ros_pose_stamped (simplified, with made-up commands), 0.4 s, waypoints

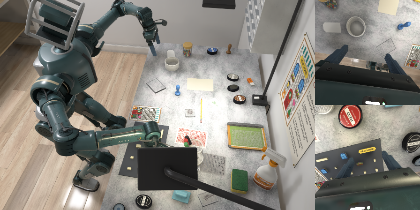R 519 -353 76, 0 0 -100, -2 -100 0, 82. L 414 312 183, 27 0 -96, 0 -100 0, 110. Base. Camera 663 -948 1086, -13 67 -73, 98 18 -2
right_pose: {position: {x: 0.5187, y: -0.3529, z: 0.0761}, orientation: {x: 1.000, y: -0.008, z: -0.001, w: 0.000}}
right_gripper: {position: 0.0824}
left_pose: {position: {x: 0.4144, y: 0.3122, z: 0.1831}, orientation: {x: -0.991, y: -0.001, z: -0.136, w: 0.000}}
left_gripper: {position: 0.1100}
base: {forward: 0.0000, left: 0.0000, turn_left: 0.000}

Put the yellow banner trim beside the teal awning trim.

right_pose: {position: {x: 0.5184, y: -0.3521, z: 0.0654}, orientation: {x: 1.000, y: -0.008, z: -0.002, w: -0.001}}
right_gripper: {position: 0.0794}
left_pose: {position: {x: 0.4143, y: 0.3122, z: 0.1832}, orientation: {x: -0.991, y: -0.001, z: -0.136, w: 0.001}}
base: {forward: 0.0000, left: -0.0001, turn_left: 0.000}
